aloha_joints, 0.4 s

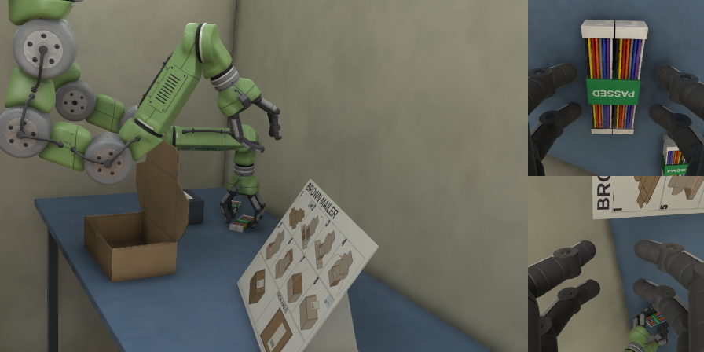R joints 4 -14 74 91 63 -147 -122, 541 -219 353, 62 1 -78, -78 0 -62, 29, tips 18 -23 147, 18 22 147, -18 22 147, -18 -22 147. L joints -3 22 36 33 27 -105 0, 630 194 22, 8 11 -99, -80 60 0, 60, tips 19 38 147, 18 -38 146, -18 -37 147, -18 38 147. Torso joints 712. Base. Camera 117 -1471 603, 31 92 -25, 95 -30 9
[-0.059, 0.377, 0.629, 0.583, 0.463, -1.834, -0.007, 0.47, 0.019, 0.038, 0.147, 0.018, -0.038, 0.146, -0.018, -0.037, 0.147, -0.018, 0.038, 0.147, 0.076, -0.246, 1.286, 1.595, 1.101, -2.574, -2.132, 0.23, 0.018, -0.023, 0.147, 0.018, 0.022, 0.147, -0.018, 0.022, 0.147, -0.018, -0.022, 0.147, 0.712, 0.000, 0.000, 0.000]

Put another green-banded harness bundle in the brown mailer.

[-0.058, 0.380, 0.615, 0.583, 0.450, -1.808, -0.018, 0.19, 0.019, 0.021, 0.147, 0.018, -0.024, 0.146, -0.018, -0.022, 0.147, -0.018, 0.022, 0.146, 0.076, -0.244, 1.285, 1.593, 1.101, -2.574, -2.132, 0.23, 0.018, -0.023, 0.147, 0.018, 0.023, 0.147, -0.018, 0.022, 0.146, -0.018, -0.022, 0.147, 0.712, 0.000, 0.000, 0.000]
